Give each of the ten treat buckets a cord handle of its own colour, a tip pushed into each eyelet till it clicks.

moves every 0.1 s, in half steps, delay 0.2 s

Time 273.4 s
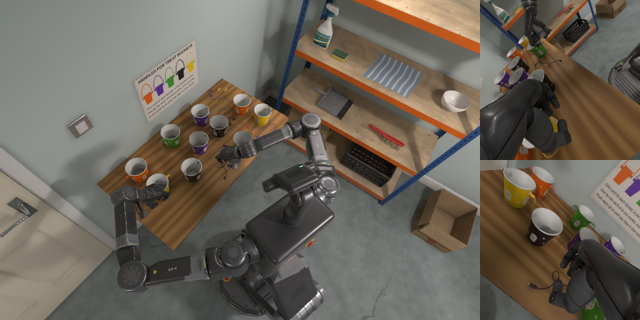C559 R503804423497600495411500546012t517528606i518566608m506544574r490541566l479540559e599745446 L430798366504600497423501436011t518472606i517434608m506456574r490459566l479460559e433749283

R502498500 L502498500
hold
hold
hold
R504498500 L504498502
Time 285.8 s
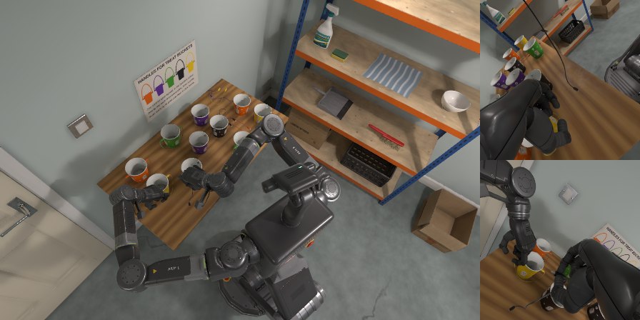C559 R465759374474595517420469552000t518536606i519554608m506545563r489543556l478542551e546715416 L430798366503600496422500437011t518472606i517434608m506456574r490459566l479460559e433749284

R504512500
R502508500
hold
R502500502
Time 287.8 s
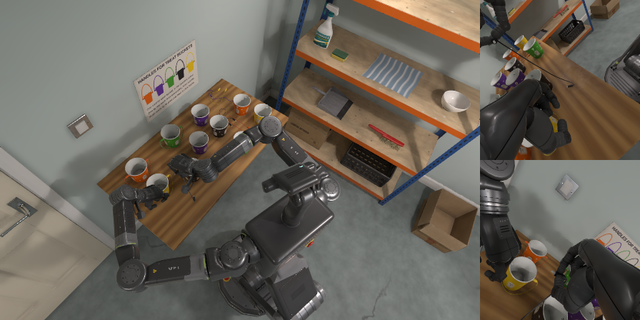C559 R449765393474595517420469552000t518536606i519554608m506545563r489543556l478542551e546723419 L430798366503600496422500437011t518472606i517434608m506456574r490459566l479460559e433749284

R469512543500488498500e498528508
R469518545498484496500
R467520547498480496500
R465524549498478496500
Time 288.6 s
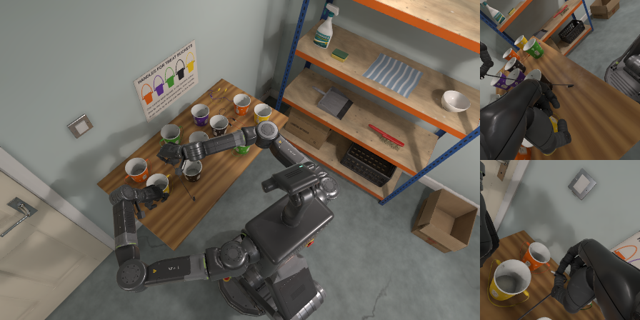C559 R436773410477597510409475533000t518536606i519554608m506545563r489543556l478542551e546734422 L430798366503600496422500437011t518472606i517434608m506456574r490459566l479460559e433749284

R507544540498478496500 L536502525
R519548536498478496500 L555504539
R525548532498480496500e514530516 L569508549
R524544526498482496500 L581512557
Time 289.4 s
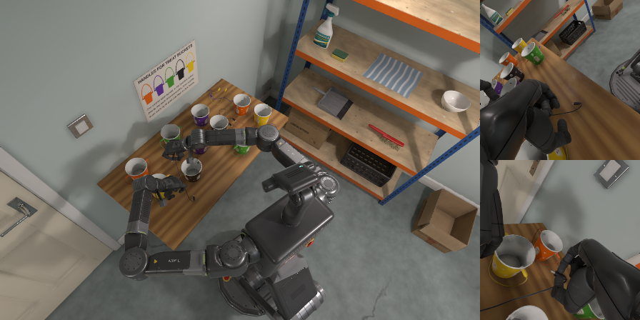C559 R439791423482598502402482507000t518536606i519554608m506545563r489543556l478542551e550746426 L450802381503600496422500437011t518472606i517434608m506456574r490459566l479460559e432751293

R504500500 L530506519e500502520
L516502510
hold
hold
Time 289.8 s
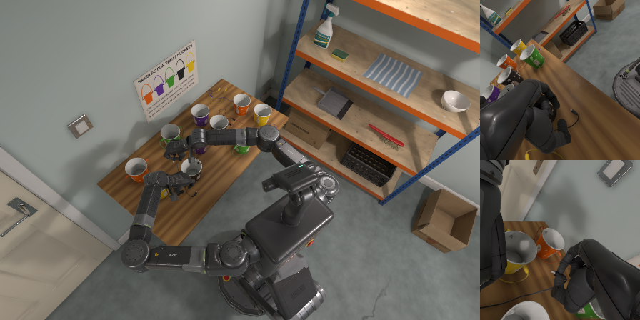C559 R440792423483598501402483506000t518536606i519554608m506545563r489543556l478542551e551748427 L458804387503600496422500437011t518472606i517434608m506456574r490459566l479460559e432752300

hold
hold
hold
hold
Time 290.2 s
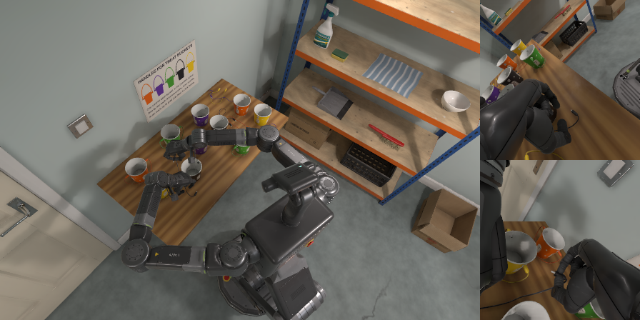C559 R440792423483598501402483506000t518536606i519554608m506545563r489543556l478542551e551748427 L458804387503600496422500437011t518472606i517434608m506456574r490459566l479460559e432752300

L504498500500492500500
L506500502500484500500
L506500504500472500500
L506502506500466500500
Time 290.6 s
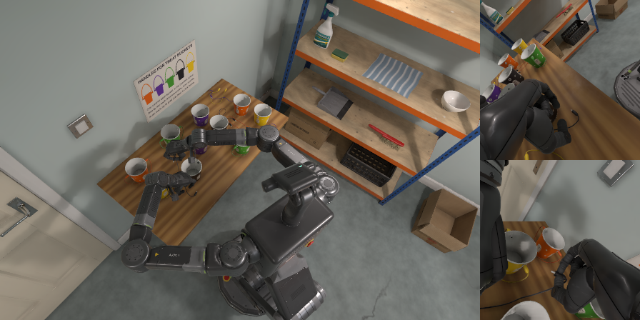C559 R440793423483598501402483506000t518536606i519554608m506545563r489543556l478542551e551748427 L458804388503600496424500435011t518472606i517434608m506456574r490459566l479460559e432752300

L506502506500460500500
L508502506500460500500
Rt501513494i503485488 L508502506500460500500
L508502506500460502500
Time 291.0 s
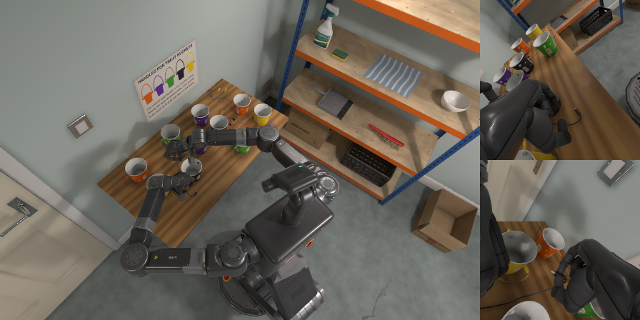C559 R440792423483598501402483506000t518536606i519554608m506545563r489543556l478542551e551748427 L459805389504600497442500419011t518472606i517434608m506456574r490459566l479460559e432751296

L508502506500460502500
L508502506500460500500e500490492
L508502506500460500500e500492498
L508502506500460500500e500496500
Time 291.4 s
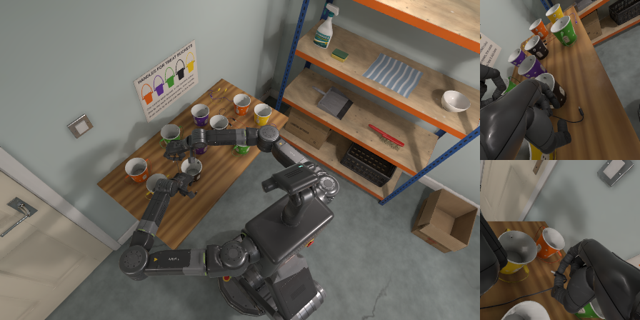C559 R440792423483598501402483506000t518536606i519554608m506545563r489543556l478542551e551748427 L460806390505600498466500406011t518472606i517434608m506456574r490459566l479460559e432750294

L508504506500460500500e500502504
L508504506500460500500e500504506
L508504506500460500500e500506510
L508502506502460500500e500506512
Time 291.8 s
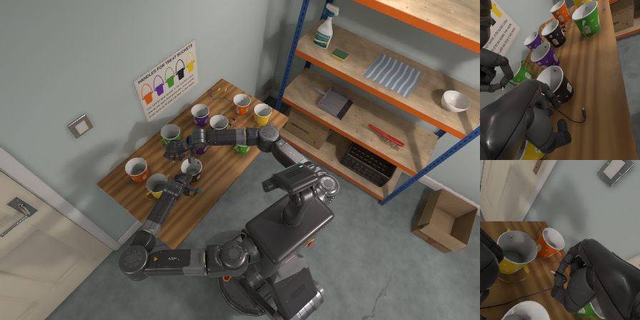C559 R440793423483598501402483506000t518536606i519554608m506545563r489543556l478542551e551748427 L461807391505600499493500400011t518472606i517434608m506456574r490459566l479460559e432749294

L508502506500458500500
L508502506500460500500
L508502506500460502500
L506502506500460502500
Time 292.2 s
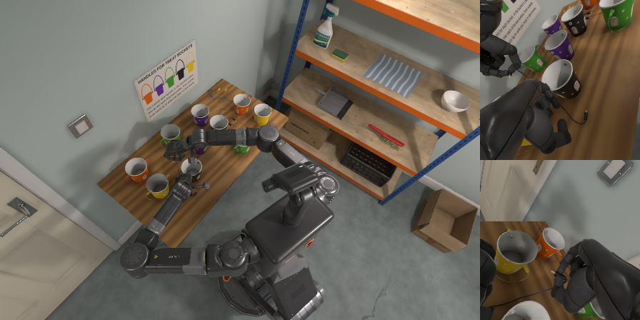C559 R440793423483598501402483506000t518536606i519554608m506545563r489543556l478542551e550748427 L462808393505600501521500402011t518472606i517434608m506456574r490459566l479460559e432751296

L508502506500460500500
L508502508500460500500
L508502506500460500500
L508502506500460500500
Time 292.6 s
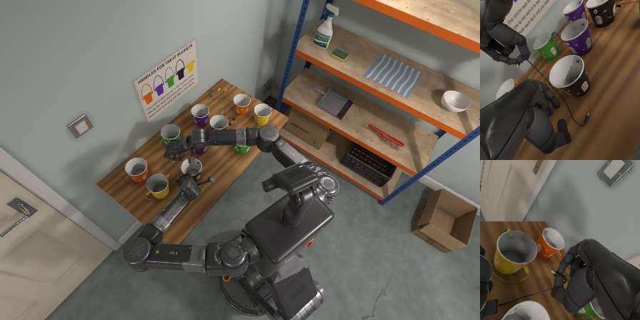C559 R440792423483598501402483506000t518536606i519554608m506545563r489543556l478542551e550748427 L463809394505600503546500411011t518472606i517434608m506456574r490459566l479460559e432753301

L508502506500460502500e507508544
L508504506500460502500e509506548
L508504506500460502500
L508502506500460500500
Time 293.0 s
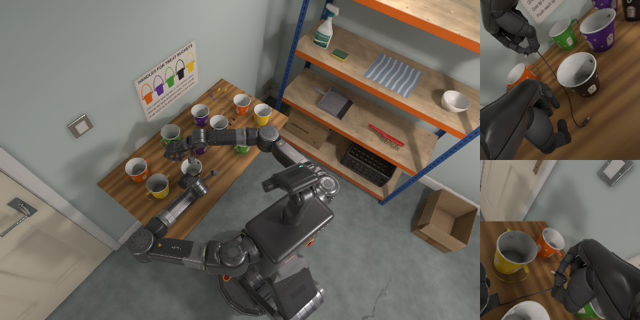C559 R440792423483598501402483506000t518536606i519554608m506545563r489543556l478542551e550748427 L464810395504600504571500430011t518472606i517434608m506456574r490459566l479460559e434756311

L508504506500460500500
L508512506498464500500
L506534504498474500500
L504558504500484500500
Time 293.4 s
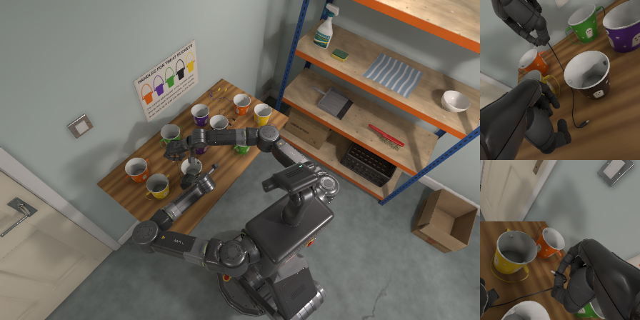C559 R440792423483598501402483506000t518536606i519554608m506545563r489543556l478542551e550748427 L465812397503600505587500451011t518472606i517434608m506456574r490459566l479460559e436759320

L504580500e512536508
L504588500e512536504
L502582498
L502570498
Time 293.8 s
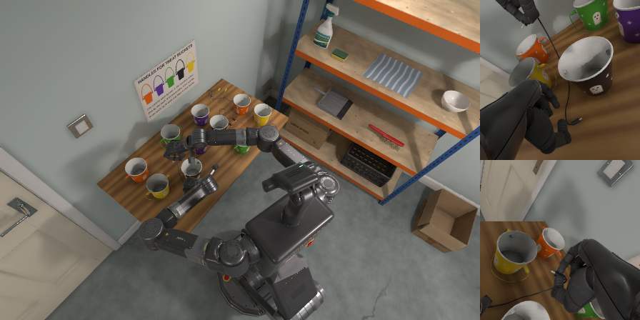C559 R440793423483598501402483506000t518536606i519554608m506545563r489543556l478542551e550748426 L465824397502600505591500458011t518472606i517434608m506456574r490459566l479460559e438764322

L502550500
L504532500
L502518500
L502512498
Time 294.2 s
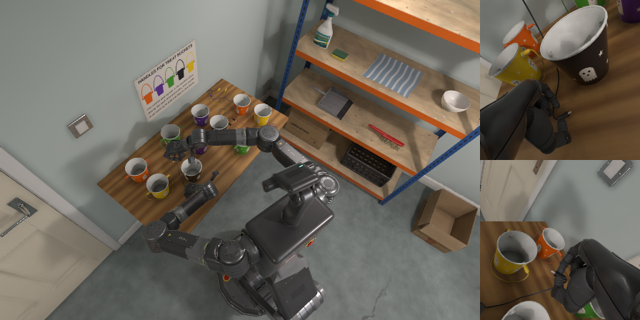C559 R440792423483598501402483506000t518536606i519554608m506545563r489543556l478542551e550748426 L465837397502600505591500458011t518472606i517434608m506456574r490459566l479460559e441772322

hold
hold
hold
Lt500497500i500503499
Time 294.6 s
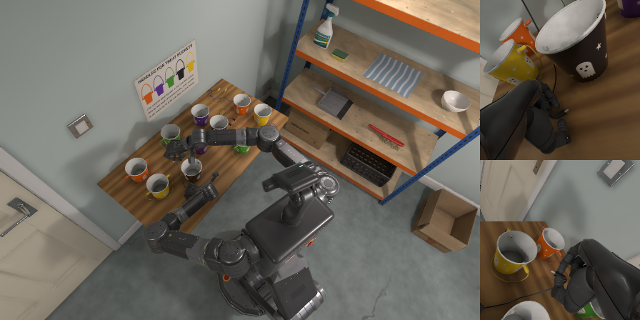C559 R440792423483598501402483506000t518536606i519554608m506545563r489543556l478542551e550748426 L465839397502600505591500458011t518472606i517434608m506456574r490459566l479460559e441773322

Lt500495500i501506500
hold
Li501505500
Li500506500
Lt500499500i500505500
Lt500498500i501505500
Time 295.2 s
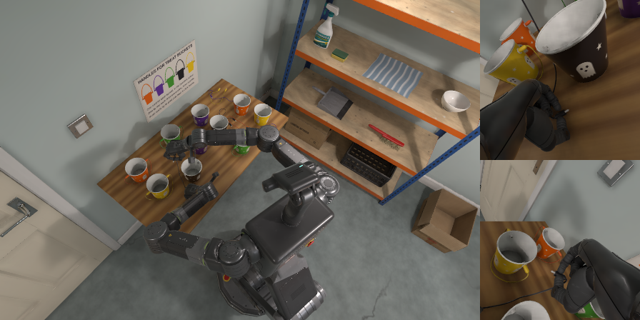C559 R440792423483598501402483506000t518536606i519554608m506545563r489543556l478542551e550748426 L465839397502600505591500458003t518467606i518441608m506456574r490459566l479460559e441773322

Lt500497500i501506499
Lt500500499i500501499
Lt500498498i500503498m500500499r500500498l500500499
Lt501497497i501503497m500500497r500500497l500500497
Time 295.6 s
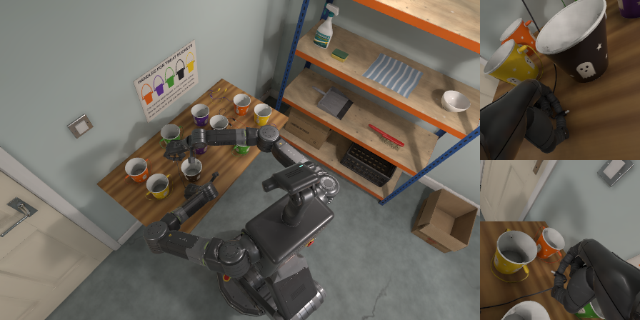C559 R440792423483598501402483506000t518536606i519554608m506545563r489543556l478542551e550748426 L465839397502600505591500458000t517466607i519445609m506456574r490459566l479460559e441773322

L504498500t501496498i501504498
Lm500500497r500500497
Lm500500497r500500497l501499498
L502496500t500493497i501507496m500500497l501499498
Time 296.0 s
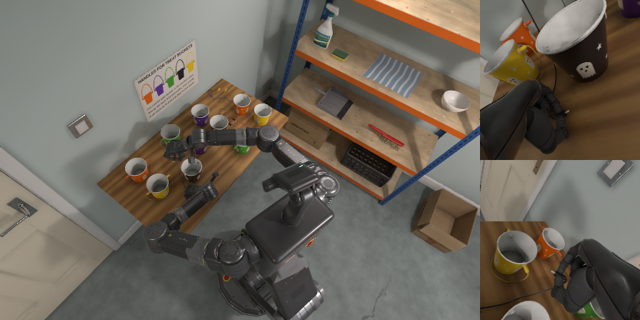C559 R440792423483598501402483506000t518536606i519554608m506545563r489543556l478542551e550748426 L465839397502600505591500458000t518465606i519445608m506456571r490459564l478460557e441773322

L502494500t501488494i502512493m500500497r500500497l501499498
L502490500t501486493i502513492m500500497l500500498
R504496500 L502484500i503514492m500500497r500499497l500500498
R508492504498500502500 L502470498t501486493i502514491m500500497l500500498
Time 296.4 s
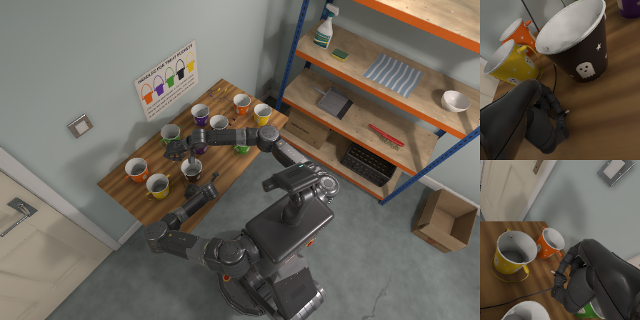C559 R440792423483598501402483506000t518536606i519554608m506545563r489543556l478542551e550748426 L465839397502600505591500458000t518465606i519446608m506456568r490459561l479459554e441773322

R512484510498502502500 L500454494r500499498l500499498e488474496
R520474516498504504500 L500434490500502500500i503514490m500499498r500499498e484462490
R526464522496506506500 L498416486500504500500e482456484
R534456527496508508500 L496402484500508500500e480450476
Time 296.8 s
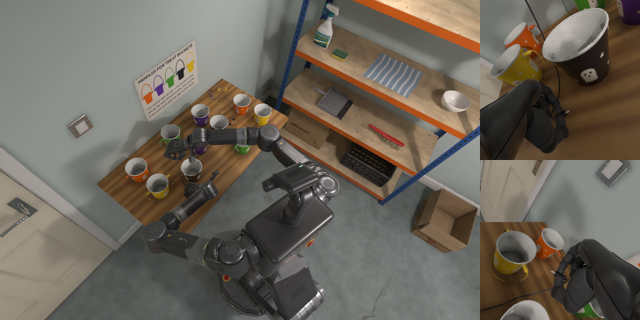C559 R441791424482598500402482506000t518536606i519554608m506545563r489543556l478542551e552748427 L465834397502600505591500458000t518464606i519446609m506456564r490459558l478459552e440770321

R545456531494510510500 L496394484502510498500e480446472
R559456535494512512500 L494388486502514498500e479442468
R573460537492512512500 L492386488504518496500e481442460
R585466535492512512500 L490390494504522496500
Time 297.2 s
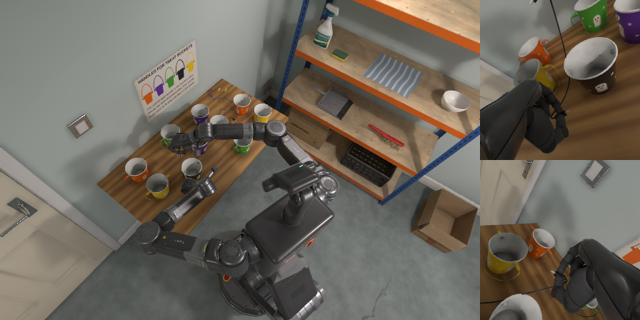C559 R448783430476597499404476513000t518536606i519554608m506545563r489543556l478542551e563744435 L463813394503600506588500453000t518464606i519446609m506455563r490458556l478458551e435758316

R590474528492512512500 L488396500504526496500
R594486518494512512500e603504532 L488410510506530496500
R592496508494512510500 L486424520508532494500
R586506497492512510500 L486442526508532494500
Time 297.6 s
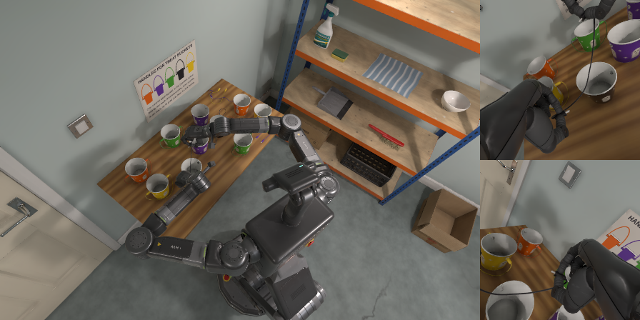C559 R461777436468595497407470522000t518536606i519554608m506545563r489543556l478542551e578744442 L461794393507599508581499441000t518464606i519446609m506455563r490458556l478458551e433750309

R574512489492510508500 L489458530506528494500
R558514487494508506500 L492474528506524496500
R540510489498506504500 L494482522504518498500
R522506494 L496490510504510498500
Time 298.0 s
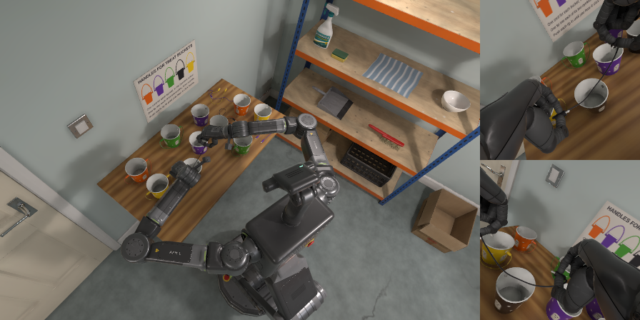C559 R478778436461592496412464530000t518536606i519554608m506545563r489543556l478542551e596748445 L459782398512599510567500425000t518464606i519446609m506455563r490458556l478458551e432746305

R510500496 L498494504
hold
R502498498 L502498498
hold
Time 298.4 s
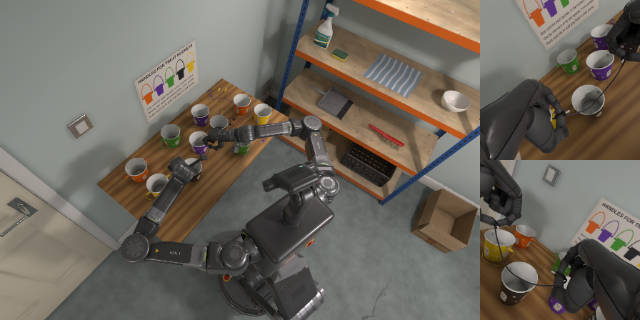C559 R483780435459591496413462533000t518536606i519554608m506545563r489543556l478542551e601750445 L458780401515598512560500420000t518464606i519446609m506455563r490458556l478458551e432746304

hold
hold
hold
hold
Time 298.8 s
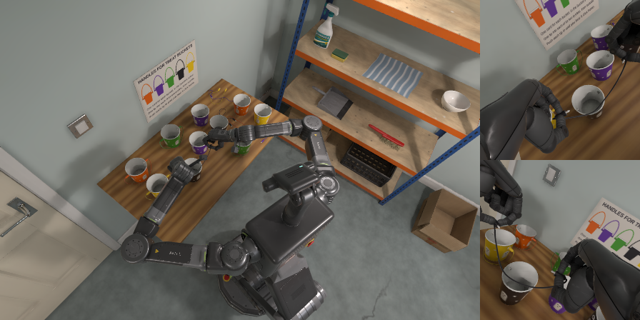C559 R483780435459591496413463533000t518536606i519554608m506545563r489543556l478542551e601750446 L458780401515598512560500420000t518464606i519446609m506455563r490458556l478458551e432746304

hold
hold
hold
hold
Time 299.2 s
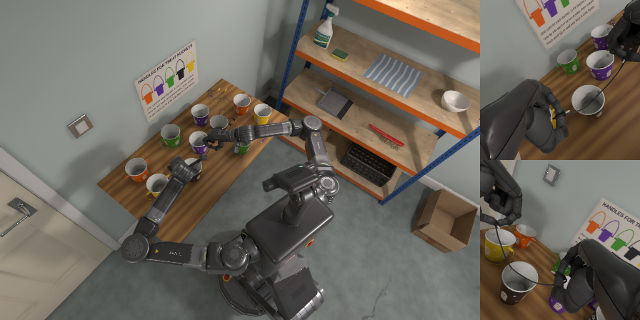C559 R483780435459591496413463533000t518536606i519554608m506545563r489543556l478542551e601750445 L458780401515598512560500420000t518464606i519446609m506455563r490458556l478458551e432746304

hold
hold
hold
hold
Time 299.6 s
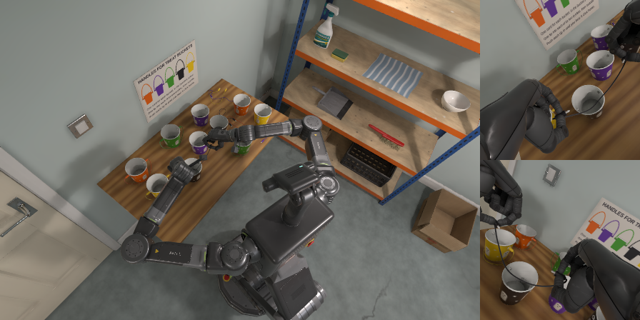C559 R483780435459591496413463533000t518536606i519554608m506545563r489543556l478542551e601750446 L458780401515598512560500420000t518464606i519446609m506455563r490458556l478458551e432746304

Lt502487494i503515489r500499499
hold
hold
hold
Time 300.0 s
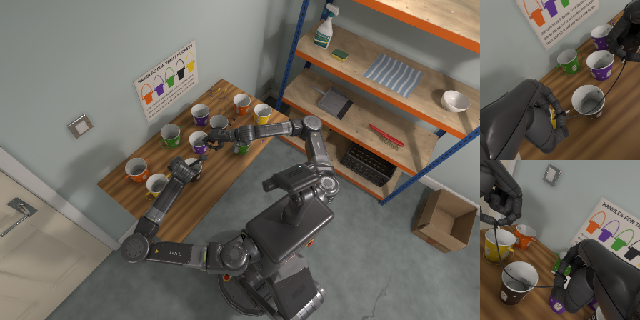C559 R483780435459591496413463533000t518536606i519554608m506545563r489543556l478542551e601750446 L458780401515598512560500420000t518464606i519446609m506455563r490458556l478458551e432746304

hold
hold
hold
hold
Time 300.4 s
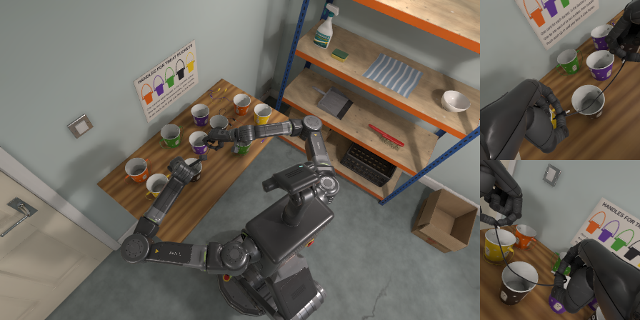C559 R483780435459591496413463533000t518536606i519554608m506545563r489543556l478542551e601750446 L458780401515598512560500420000t518464607i519446609m506455563r490457556l478458551e432746304

hold
hold
hold
hold
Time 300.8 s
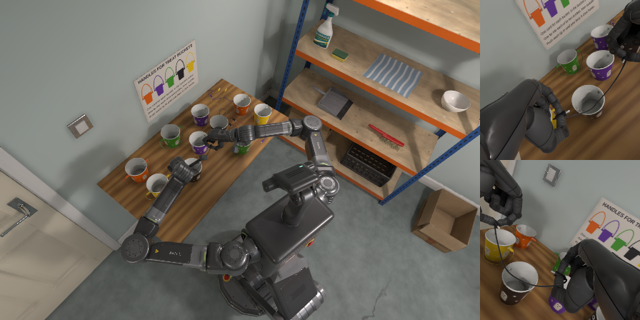C559 R483780435459591496413463533000t518536606i519554608m506545563r489543556l478542551e601750446 L458780401515598512560500420000t518464607i519446609m506455563r490457556l478458551e432746304

hold
hold
hold
R502514498500504502500 L502514498500498500500e500502498
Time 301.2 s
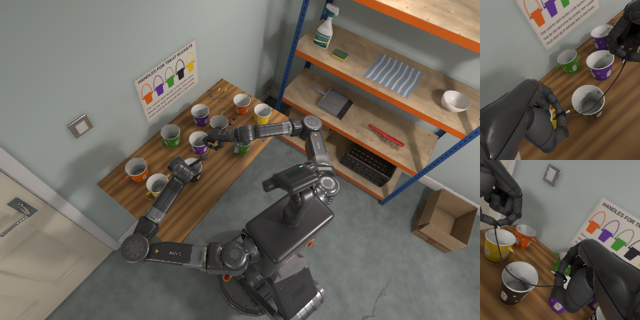C559 R483780435459591496413463533000t518536606i519554608m506545563r489543556l478542551e601750446 L458780401515598512560500420000t518464607i519446609m506455563r490457556l478458551e432746304

R504532496500510502500 L500534496500496500500e500508494
R504562492500518500500 L498564494502492498500
R502584492500526500500 L496582494502488498500
R496594496500528500500 L492592500502486498500
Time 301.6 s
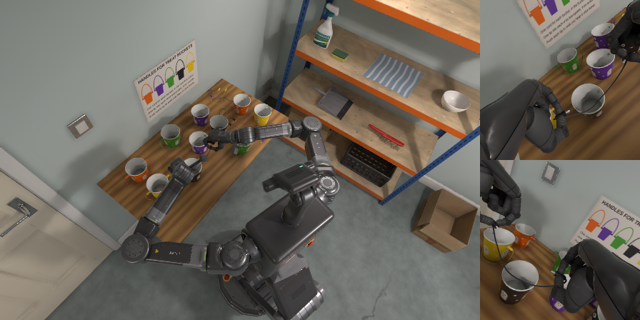C559 R483783435459591497415462536000t518536606i519554608m506545563r489543556l478542551e601753445 L458783401515598512561500421000t518464607i519446609m506455563r490457556l478458551e432747304

R488588502502526500500e474566482 L484588508502486498500
R474572514502522500500 L474574520502486498500
R460558523502516500500 L467558531502488500500
R456548529500512500500 L465546537502490500500
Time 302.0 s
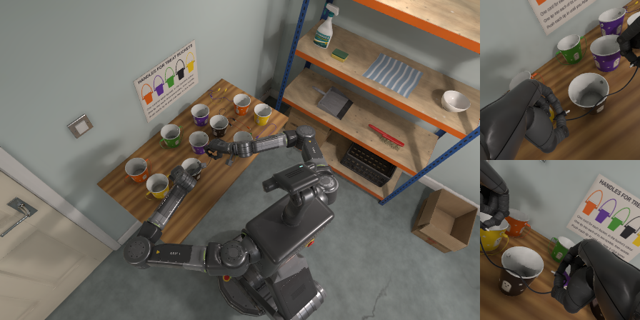C559 R482802435459591505423462551000t518536606i519554608m506545563r489543556l478542551e596768442 L455802401516598515568500427000t518464607i519446609m506455563r490457556l478458551e433756304

R460540527 L467538537502492502500e506514528
R470534521500504500500 L474534526
R480532512 L484530516
R492530506 L494530506500500500500
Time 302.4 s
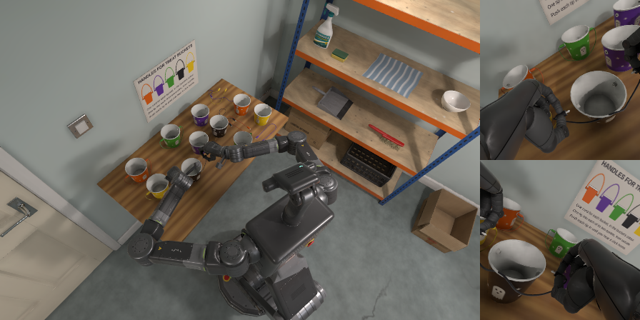C559 R474811440460591508426463557000t518536606i519554608m506545563r489543556l478542551e589773439 L449811408515598516573500431000t518464607i519446609m506455563r490457556l478458551e434760308

R498526502 L500526504
R502520500 L502520500
R502512498 L502514500
R502504500
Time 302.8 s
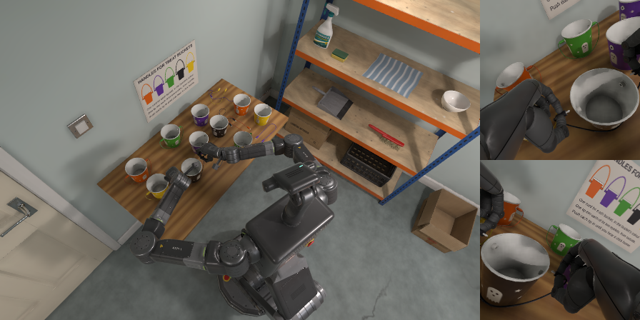C559 R471818442460591508427463557000t518536606i519554608m506545563r489543556l478542551e587777437 L446818410515598516573500432000t518464607i519446609m506455563r490457556l478458551e435763310

R502500500
hold
hold
hold
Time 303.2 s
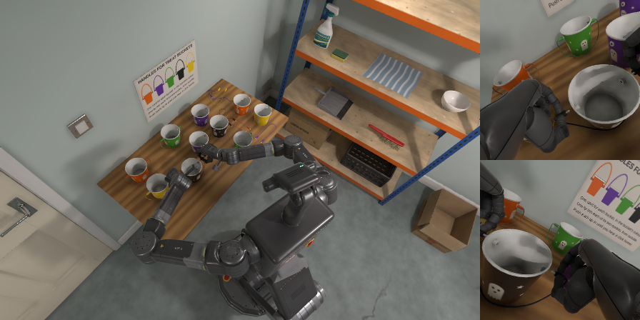C559 R471819442460591508427463557000t518536606i519554608m506545563r489543556l478542551e587777437 L446820410515598516573500432000t518464607i519446609m506455563r490457556l478458551e435763310

hold
hold
hold
hold
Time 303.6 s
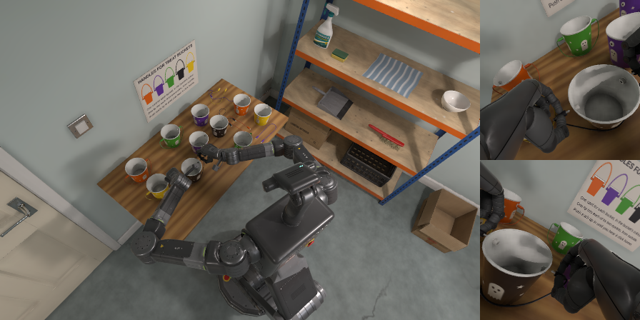C559 R471819442460591508427463557000t518536606i519554608m506545563r489543556l478542551e587777437 L446820410515598516573501432000t518464607i519446609m506455563r490457556l478458551e435763310

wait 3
R500498494 L504500502
R496500490e492498500 L506500504
R494500488 L508500504
R496498492
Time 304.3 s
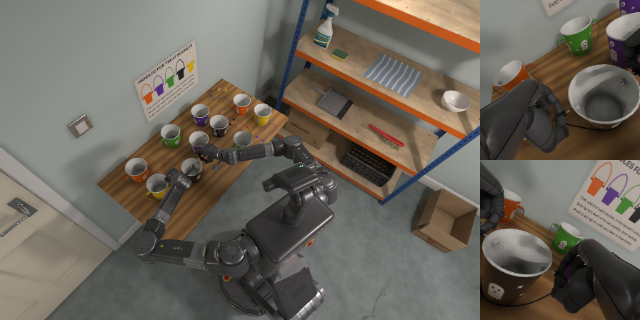C559 R471819441460591508427463557000t518536606i519554608m506545563r489543556l478542551e586777436 L446820411515598516573501432000t518464607i519446609m506455563r490457556l478458551e435764310

L506498502
R500496496 L506498504
L506498504
L506498504
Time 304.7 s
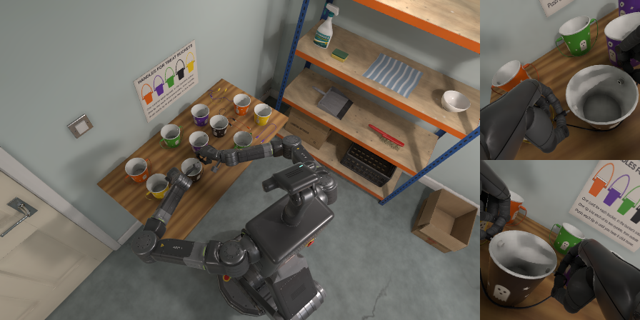C559 R470820440460591509427463557000t518536606i519554608m506545563r489543556l478542551e585777436 L447820411515598516573501432000t518464607i519446609m506455563r490457556l478458551e435764311

L506498504
L506498504
hold
hold
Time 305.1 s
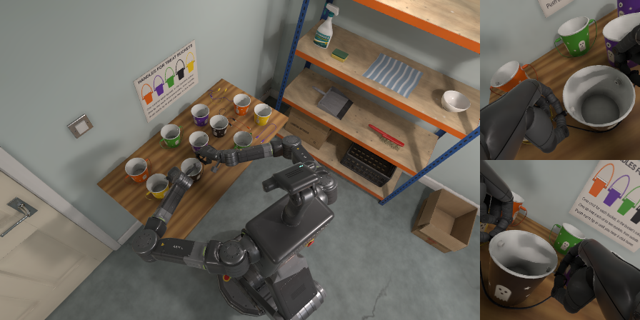C559 R470820440460591509427463557000t518536606i519554608m506545563r489543556l478542551e585777436 L448820412515598516573501432000t518464607i519446609m506455563r490457556l478458551e435764312

R504498500
R504498502 L502496498
R504502504
R504502504
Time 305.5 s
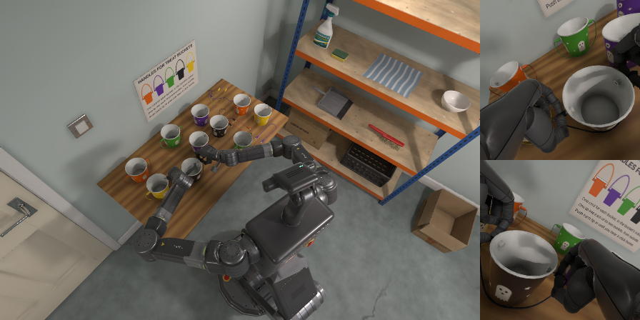C559 R470820440460591508427463557000t518536606i519554608m506545563r489543556l478542551e585777436 L448820412515598517573501432000t518464607i519446609m506455563r490457556l478458551e435764312

R504502502t501512495 L500498498
hold
hold
hold
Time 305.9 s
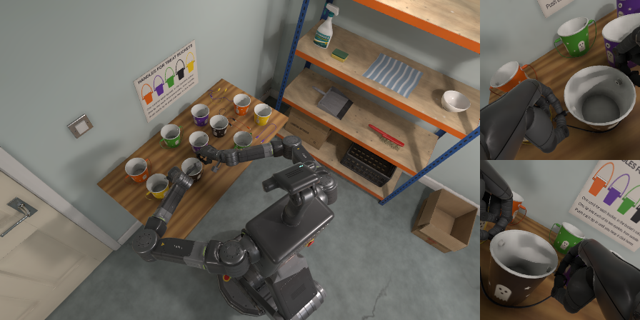C559 R470820441460591508427463557000t518536607i519554608m506545563r489543556l478542551e585778436 L448820412515598516573501432000t518464607i519446609m506455563r490457556l478458551e435764312

L502498500498496502500
L504500500496494502500
L504500502
L504498502
L506496504500500502500
